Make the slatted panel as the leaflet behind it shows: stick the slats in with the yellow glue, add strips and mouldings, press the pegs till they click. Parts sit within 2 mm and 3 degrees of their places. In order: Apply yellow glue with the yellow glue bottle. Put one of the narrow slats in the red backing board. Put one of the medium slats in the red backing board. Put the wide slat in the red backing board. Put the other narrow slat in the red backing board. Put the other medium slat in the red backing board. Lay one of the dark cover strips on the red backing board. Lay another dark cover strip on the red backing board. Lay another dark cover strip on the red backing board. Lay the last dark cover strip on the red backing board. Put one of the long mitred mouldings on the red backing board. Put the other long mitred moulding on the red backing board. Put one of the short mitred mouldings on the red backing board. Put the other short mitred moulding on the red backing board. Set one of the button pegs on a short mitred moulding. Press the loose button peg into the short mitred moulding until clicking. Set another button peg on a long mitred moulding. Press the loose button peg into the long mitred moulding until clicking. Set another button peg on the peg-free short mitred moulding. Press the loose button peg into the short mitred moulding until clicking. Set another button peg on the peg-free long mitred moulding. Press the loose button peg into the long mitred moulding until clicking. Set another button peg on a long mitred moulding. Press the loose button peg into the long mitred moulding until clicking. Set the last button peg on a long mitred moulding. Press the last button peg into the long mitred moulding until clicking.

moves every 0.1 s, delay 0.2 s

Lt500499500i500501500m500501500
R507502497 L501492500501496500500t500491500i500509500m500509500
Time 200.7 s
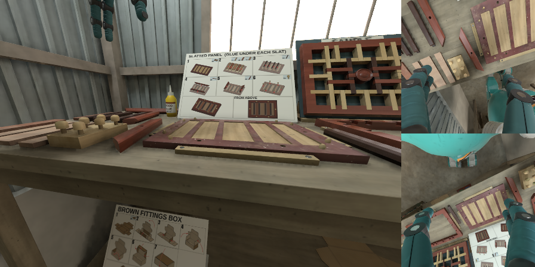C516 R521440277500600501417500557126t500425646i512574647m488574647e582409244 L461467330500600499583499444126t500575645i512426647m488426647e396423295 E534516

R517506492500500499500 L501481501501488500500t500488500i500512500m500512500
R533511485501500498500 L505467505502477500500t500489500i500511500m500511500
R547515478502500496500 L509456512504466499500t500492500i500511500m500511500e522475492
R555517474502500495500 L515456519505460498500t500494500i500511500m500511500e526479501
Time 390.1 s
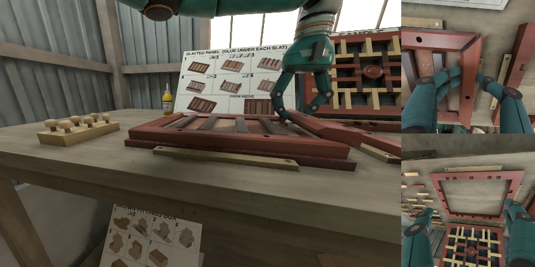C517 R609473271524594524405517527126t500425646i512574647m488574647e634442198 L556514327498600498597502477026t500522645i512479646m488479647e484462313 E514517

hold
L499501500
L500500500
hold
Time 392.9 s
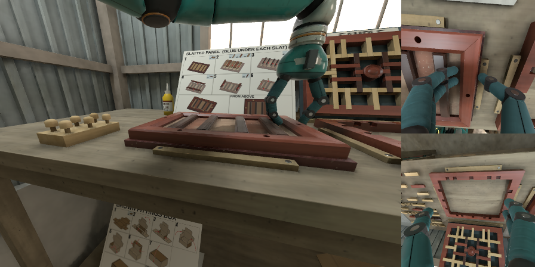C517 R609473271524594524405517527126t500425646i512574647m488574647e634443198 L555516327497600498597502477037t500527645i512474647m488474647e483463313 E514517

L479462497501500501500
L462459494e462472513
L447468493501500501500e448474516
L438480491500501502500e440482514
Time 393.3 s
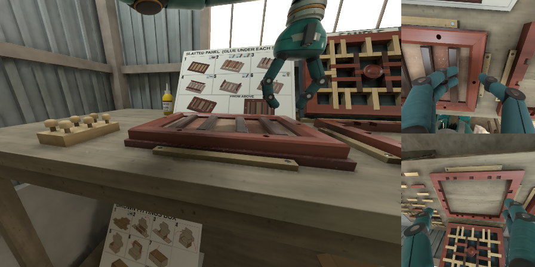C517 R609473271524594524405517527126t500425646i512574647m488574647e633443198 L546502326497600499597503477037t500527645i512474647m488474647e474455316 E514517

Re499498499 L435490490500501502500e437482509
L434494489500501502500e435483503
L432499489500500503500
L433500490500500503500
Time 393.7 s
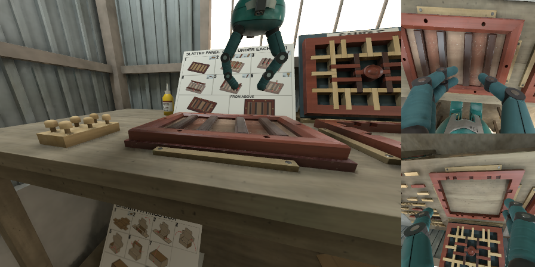C517 R609473271524594524405517527126t500425646i512574647m488574647e633442198 L519495322495600501597505476037t500527645i512474647m488474647e447446321 E514517

L433500490500501503500
L433500489500501503500
L433500489500501503500
L433501490500501503500e439497472
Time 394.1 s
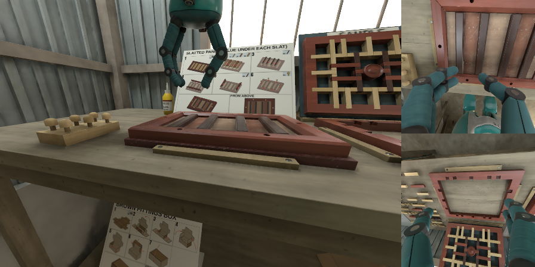C517 R609473271524594524405517527126t500425646i512574647m488574647e633442198 L491495318492600502596508475037t500527645i512474647m488474647e421446317 E514517

L433501490500501503500e440497465
L434502489500500503500e442497458
L437504490500500502500
L441506491500500502500
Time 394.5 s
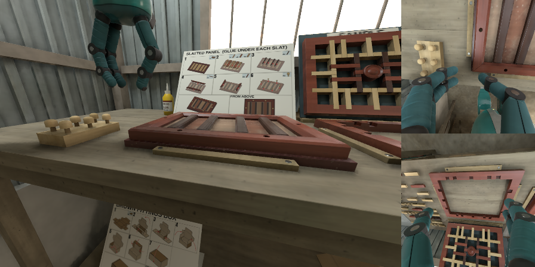C517 R609473271524594524405517527126t500425646i512574647m488574647e633442198 L462495314489599503596512474037t500527645i512474647m488474647e394445302 E514517

L453509492
L466511494500501502500
L482511497
L493510500
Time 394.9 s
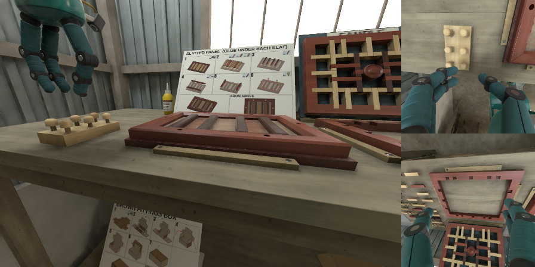C517 R609473271524594524405517527126t500425646i512574647m488574647e633442198 L441499311487599503595513473037t500527645i512474647m488474647e378445283 E514517

L498507501
L499504500
L500502500
hold
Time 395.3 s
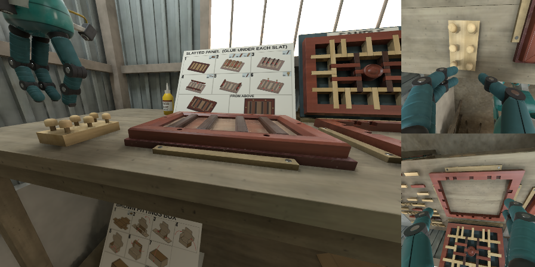C517 R609473271524594524405517527126t500425646i512574647m488574647e633442198 L439502310486599503595514473037t500527645i512474647m488474647e377445281 E514517

hold
hold
L501509501t500495500i500505500m500506500
L501518502501500499500
L500521502t500495500i500505500
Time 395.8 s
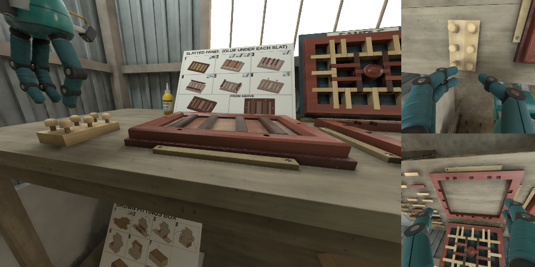C517 R609473271524594524405517527126t500425646i512574647m488574647e633442198 L439503311486599503595514473036t500527645i512474647m488474647e377445282 E514517

L500520501t500497499i500503499m500503499
L501515500t500491497i500507498m500508498
L501509500t500497499i500503499m500503499
L500505500t500494499i500505499m500505499
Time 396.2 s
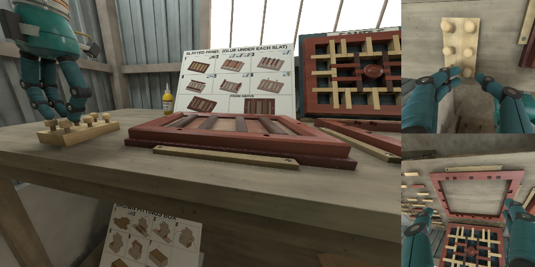C517 R609473271524594524405517527126t500425646i512574647m488574647e633442198 L440511311487599504595513473024t500521645i512479646m488480646e377447282 E514517

L500503500t500504502i500498501m500496501
hold
hold
hold
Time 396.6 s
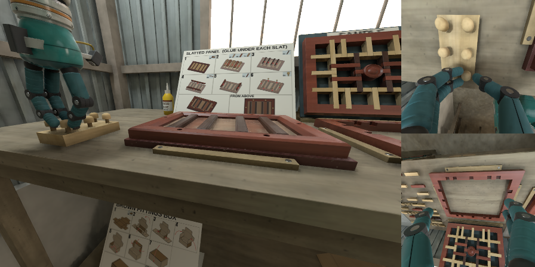C517 R609473271524594524405517527126t500425646i512574647m488574647e633442198 L440513311487599504595513473018t500518645i512482646m488483646e377447283 E514517

hold
Lt500495500i500504500m500505500
hold
Lt500495500i500504500m500505500
Lt500495500i500504500m500505500
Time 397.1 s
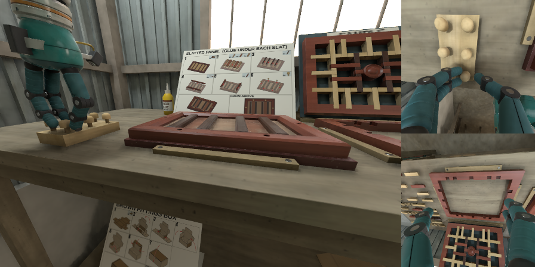C517 R609473271524594524405517527126t500425646i512574647m488574647e633442198 L440513311487599504595513473017t500517645i512483646m488483647e377447283 E514517

Lt500495500i500504500m500505500
Lt500495500i500504500m500505500
Lt500497499i500502499m500502499
Lt500492496i500506497m500506497
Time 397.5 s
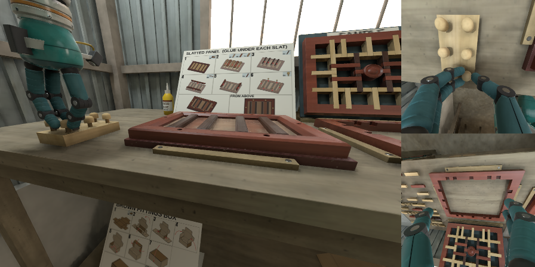C517 R609473271524594524405517527126t500425646i512574647m488574647e633442198 L440513311487599504595513473010t500513646i512486647m488487647e377447283 E514517

Lt500487493i500510496m500510495
Lt500486493i500511496m500511495
Lt500486494m500511496
Li500511496
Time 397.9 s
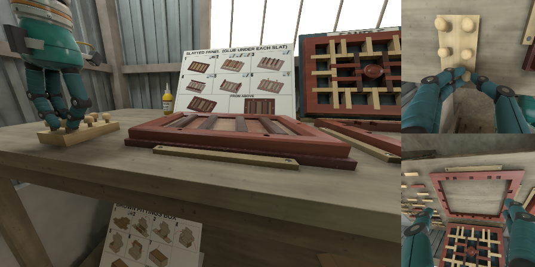C517 R609473271524594524405517527126t500425646i512574647m488574647e633442198 L440513311487599504595513473007t500512645i512487646m488488646e377447283 E514517

hold
hold
L500487500
L503474500
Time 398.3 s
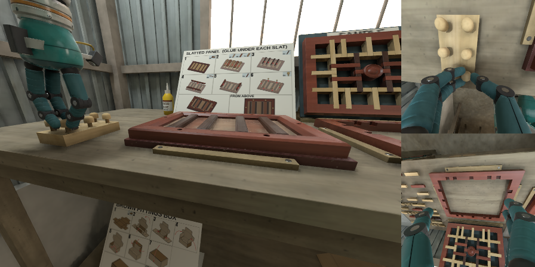C517 R609473271524594524405517527126t500425646i512574647m488574647e633442198 L440513311487599504595513473007t500512645i512487646m488488646e377447283 E514517

L518468501
L536469502
L552478504e541502552
L562488504e553502556
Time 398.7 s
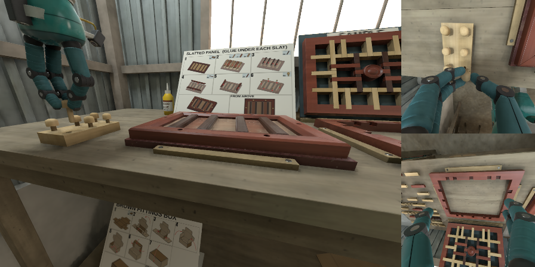C517 R609473271524594524405517527126t500425646i512574647m488574647e633442198 L447501312487599504595513473007t500512645i512487646m488488646e382447290 E514517

L565495503e560501551
L565498503e563502543
L566499503500499499500e565500534
L566500504
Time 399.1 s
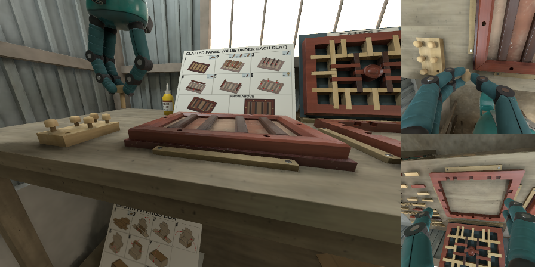C517 R609473271524594524405517527126t500425646i512574647m488574647e633442198 L475498313487599504595514473007t500512645i512487646m488488646e407448311 E514517

L566500504500500499500
L565501503e564498512
L565501503e560489504
Re501501501 L565500503e561489498
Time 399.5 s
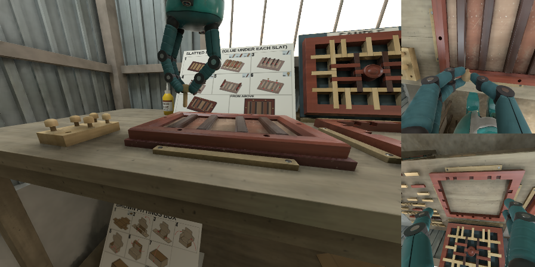C517 R609473271524594524405517527126t500425646i512574647m488574647e633442198 L503498314487599503596514474007t500512645i512487646m488488646e436447320 E514517

L566500504500501498500e561497495
L565503504e560503491
L562503504
L558504503
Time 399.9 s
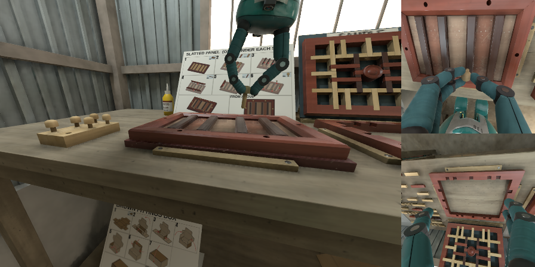C517 R609474271524594524405517527126t500425646i512574647m488574647e634443198 L531499315487599503596513474007t500511645i512487646m488488646e463445318 E514517

L547505503
L534507502
L520508503
L510508502
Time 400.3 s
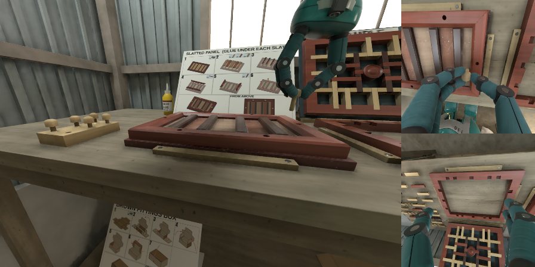C517 R609473271524594524405517527126t500425646i512574647m488574647e634443198 L551501316487599503596513473007t500511645i512487646m488488646e484447311 E514517

L503506501
L501503500
hold
hold
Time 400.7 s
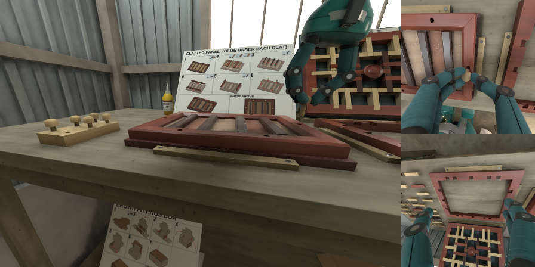C517 R609473271524594524405517527126t500425646i512574647m488574647e634443198 L554503316488599504596512473007t500511645i512487646m488488646e486449309 E514517

hold
L498504501499500498500
L497508501498500496500
L498511501
L499511501
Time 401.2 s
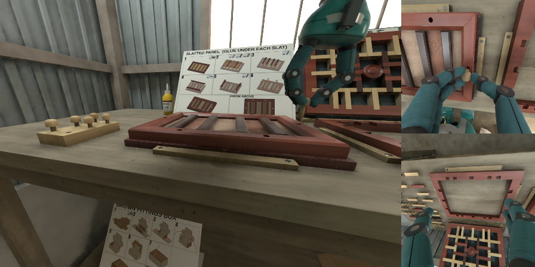C517 R609473271524594524405517527126t500425646i512574647m488574647e634443198 L554505316491600502596509473007t500511645i512487646m488488646e484450311 E514517

L501512500
L501511500
L500508500
L499506500
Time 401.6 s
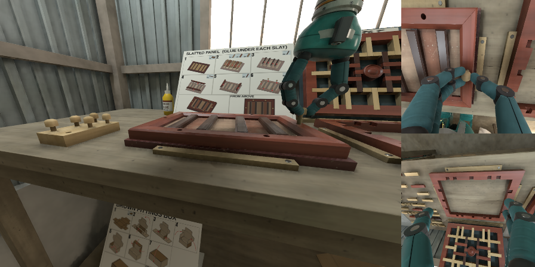C517 R609473271524594524405517527126t500425646i512574647m488574647e634443198 L554510316492600502596508473007t500511645i512487646m488488646e483453312 E514517

hold
hold
hold
Lt500494497i500506498m500506498
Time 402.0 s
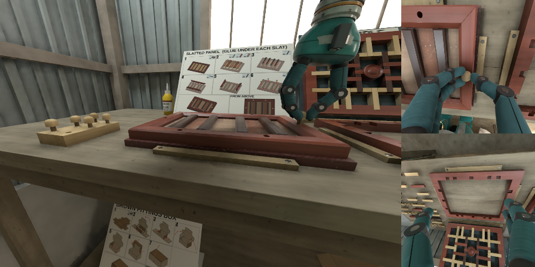C517 R609473271524594524405517527126t500425646i512574647m488574647e634443198 L554511316492600502596508473007t500511645i512487646m488488646e483453312 E514517

Lt500499500i500501500m500501500
Lt500501500i500498500m500498500
Lt500502500i500497500m500497500
Lt500503500i500497500m500497500
hold
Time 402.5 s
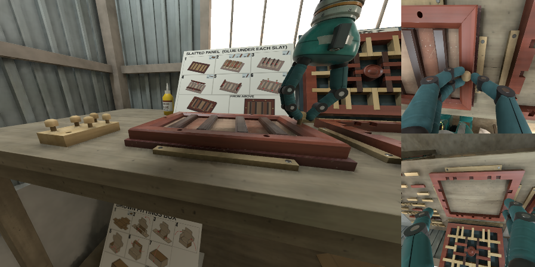C517 R609473271524594524405517527126t500425646i512574647m488574647e634443198 L554511316492600502596508473011t500514645i512485646m488486646e483453312 E514517

Li500499500
Lt500502500m500499500
Lm500499500
hold
L500494500t500501500
L498483501
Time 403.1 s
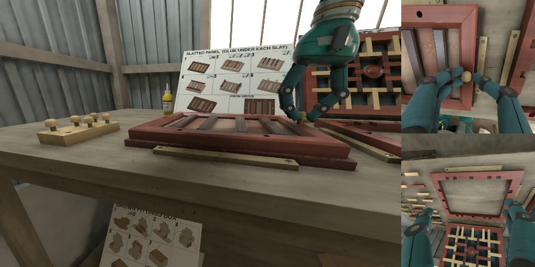C517 R609473271524594524405517527126t500425646i512574647m488574647e634443198 L554511316492600502596508473017t500517645i512483646m488484647e483453312 E514517

L493481502
L487490504
L487499504
L493502503
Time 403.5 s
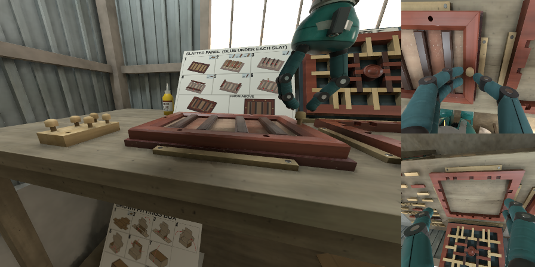C517 R609473271524594524405517527126t500425646i512574647m488574647e634443198 L551505317492600502596508473017t500518645i512483646m488484647e480450313 E514517

L499505501
L501509500
L500511500
L499515500t500502501
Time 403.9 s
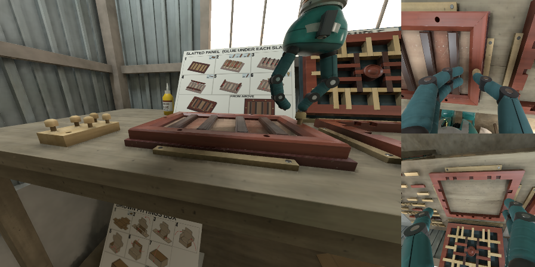C517 R609473271524594524405517527126t500425646i512574647m488574647e634443198 L549507318492600502596508473016t500516645i512483646m488483647e479451314 E514517

L499516501
L499515501t500505502
L499511501t500505503
Lt500506503
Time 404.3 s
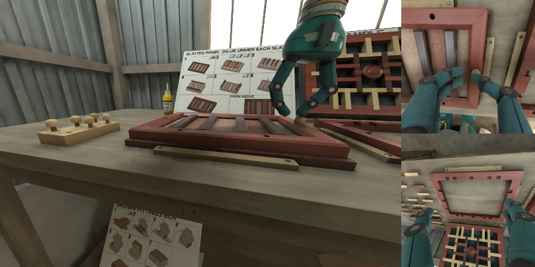C517 R609473271524594524405517527126t500425646i512574647m488574647e634443198 L550510318493600502596507473014t500514643i512483646m488483647e478453315 E514517

Lt500507504
Lt500508504
Lt500509504
Lt500510504
hold
L497503501t500514504i500497500m500496500
L494492501t500515504
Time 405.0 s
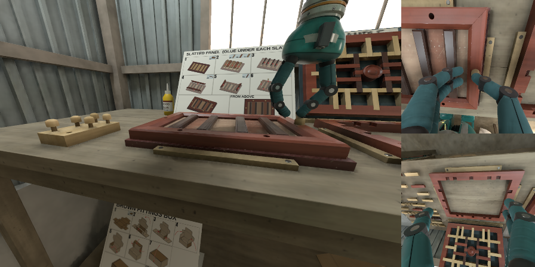C517 R609473271524594524405517527126t500425646i512574647m488574647e634443198 L550509318493600502596507473015t500515644i512483646m488483647e478453315 E514517

L480482501t500514503m500497500
L459476500501500501500t500503500
L442480501t500494498
L434487501500500501500t500492498e438489511
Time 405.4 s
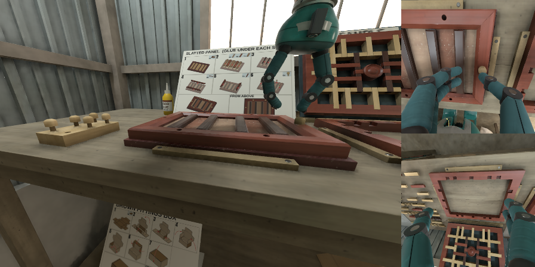C517 R609473271524594524405517527126t500425646i512574647m488574647e633443198 L540503318492600502596508473032t500529648i512480646m488480647e469449317 E514517

L433492501500499502500e437491506
L433494501
L433496501499500502500
L432497501499500502500
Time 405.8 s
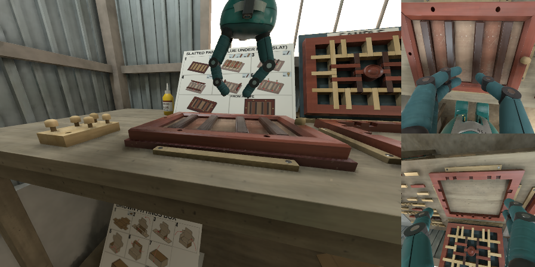C517 R609473271524594524405517527126t500425646i512574647m488574647e634443198 L512499319491600503596510474025t500522646i512480646m488480647e442445320 E514517

L432497501500500502500
L433497501500500502500e438496478
L433497501
L433498501500500502500
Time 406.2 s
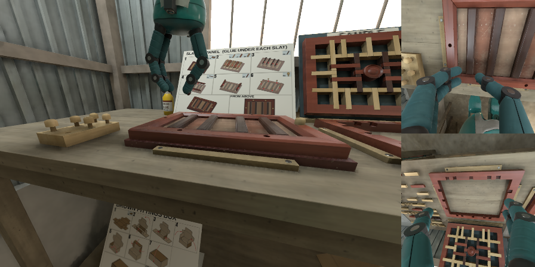C517 R609473271524594524405517527126t500425646i512574647m488574647e634443198 L483497320489599504596511474025t500522646i512480646m488480647e414445314 E514517

L434500501
L437502501500500502500
L446505501
L459508501
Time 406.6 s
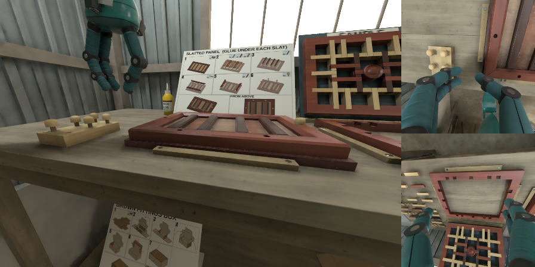C517 R609473271524594524405517527126t500425646i512574647m488574647e634443198 L455497320488599504596513474025t500522646i512480646m488480647e390445298 E514517

L474510501
L487511500
L496509500500500501500
L499505500
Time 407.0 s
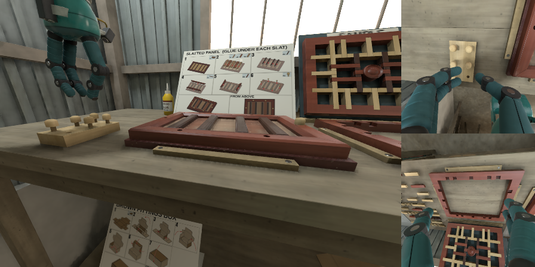C517 R609473271524594524405517527126t500425646i512574647m488574647e634443198 L442501321487599504596513474025t500522646i512480646m488480647e381446288 E514517

L500503501
hold
hold
hold
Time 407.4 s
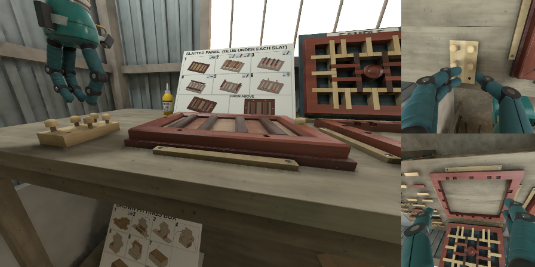C517 R609473271524594524405517527126t500425646i512574647m488574647e634443198 L442503321487599504595514474025t500522646i512480646m488480647e381446288 E514517

L501509501
L502517502
L501521502
L501520502
L500515501
